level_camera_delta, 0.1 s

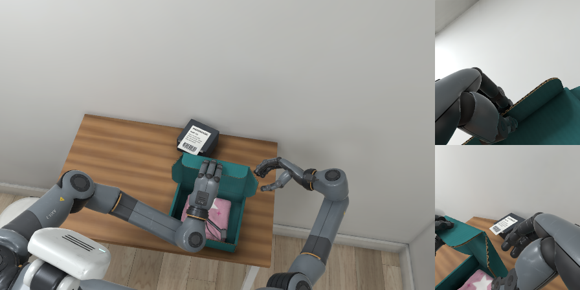R 225 1121 693, -80 57 -18, -22 0 97, 41, tips 17 18 124, 26 76 125, 6 76 125, -15 76 121. L 80 1079 701, 22 22 95, -9 97 -20, 0, tips 17 -39 122, 24 -53 125, 6 -53 124, -13 -52 121. Base. Camera 1323, 6 81 59, 100 -8 0

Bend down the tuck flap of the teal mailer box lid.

R495502513500498500501t500500500i500500500m500500500r500501500 L500506503498500500501t504478490i499518491m500509496r500504499 B500500500
